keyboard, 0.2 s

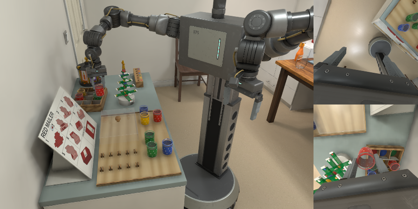R -356 620 1237, 0 100 0, -95 0 -31, 49. L 288 442 694, 0 100 0, -55 0 84, 110. Base. Camera 801, -1 52 85, 100 1 0

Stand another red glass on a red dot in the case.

R> a29 f14 w24 x5
